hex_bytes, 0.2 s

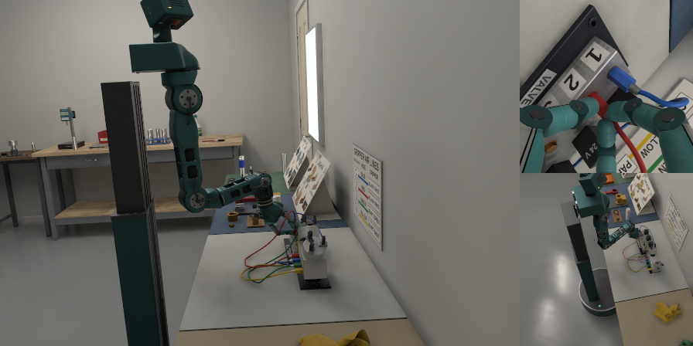R 98 569 1656, 69 67 27, 64 -74 21, 9, tips 0 -17 152, 9 5 149, -10 5 149. Base. Camera 646, -1 20 98, 100 6 0

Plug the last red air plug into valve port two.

800800800800800800BC080078A8009188AC84A6ED8A084B800800800
